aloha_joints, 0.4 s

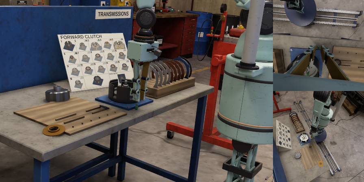R joints -40 44 141 3 -5 -139, 404 316 62, 0 0 -100, 6 100 0, 24. Torso joints 241. Camera -522 1673 535, 55 -79 -27, -81 -59 8
[-0.704, 0.773, 2.455, 0.055, -0.086, -2.434, 0.13, 0.241]

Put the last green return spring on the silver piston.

[-0.703, 0.837, 2.448, 0.030, -0.142, -2.410, 0.13, 0.241]
